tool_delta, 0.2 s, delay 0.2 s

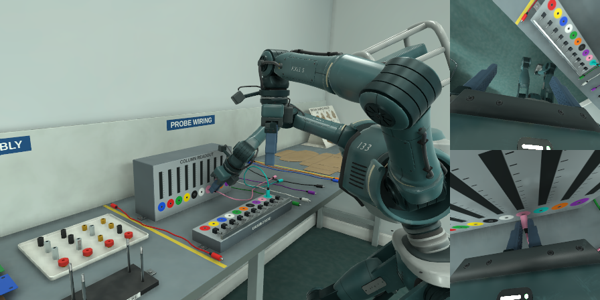R -35 394 1091, -49 77 41, 64 0 77, 13. L 113 171 722, 0 100 0, 20 0 98, 110. Base. Camera 450, 0 22 98, 100 -1 0

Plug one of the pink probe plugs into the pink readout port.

R513501511500502501488 L501500501500500500500 B500500500
